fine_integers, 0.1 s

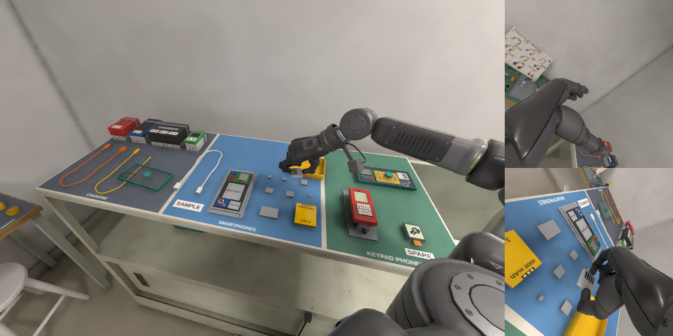R 404 -409 67, 28 -13 -95, 55 83 4, 15, tips 18 25 107, 18 67 108, 7 44 65, -10 42 57, -22 41 52. L 410 405 377, 80 -59 -1, -59 -80 -5, 96, tips 15 12 123, 21 -106 124, 4 -106 125, -13 -107 122, -28 -104 102. Base. Head -32 39. Camera 64 -46 470, 66 -41 -63, -52 -85 0
40432,-40940,6717,8235,27110,-674,1533,1752,2524,10681,1751,6685,10822,661,4429,6512,-1037,4185,5729,-2168,4095,5216,41022,40462,37685,18620,-6616,18804,9600,1503,1196,12309,2111,-10566,12424,399,-10620,12530,-1256,-10689,12154,-2816,-10437,10222,0,0,0,-5510,6752

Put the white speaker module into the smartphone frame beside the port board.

40943,-37980,6650,5657,27819,-743,22,1748,2810,10530,1825,6185,10660,663,4430,6503,-1055,4202,5711,-2128,4097,5204,41016,40462,37686,18613,-6621,18810,9600,1501,1195,12310,2112,-10563,12425,399,-10616,12531,-1257,-10691,12154,-2816,-10435,10223,7,-7,-3,-5498,6750
